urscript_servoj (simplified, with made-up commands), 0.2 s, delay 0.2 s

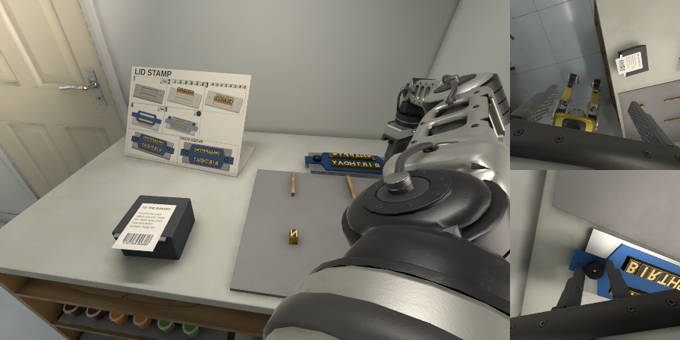R joints 54 99 -92 29 -54 78 -46, 88 -797 901, 0 0 -100, 47 88 0, 34. L joints 150 -12 -130 45 -16 106 -135, 402 -42 1276, 0 0 -100, 0 -100 0, 110. Torso joints 391. Base. Head -55 35. Camera 91 -72 1281, 47 -67 -58, -82 -58 0
right: servoj([0.9415, 1.7282, -1.6060, 0.5022, -0.9405, 1.3581, -0.8114])
right: rq_move(176)
left: servoj([2.6211, -0.2078, -2.2711, 0.7920, -0.2785, 1.8444, -2.3608])
left: rq_move(0)
set_torso([0.391])
set_base([0.000, 0.000, 0.0000])
set_head([-0.9533, 0.6149])

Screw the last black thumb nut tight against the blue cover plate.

right: servoj([0.9612, 1.7303, -1.6147, 0.5066, -0.9521, 1.3568, -1.7285])
set_base([0.000, 0.000, 0.0003])
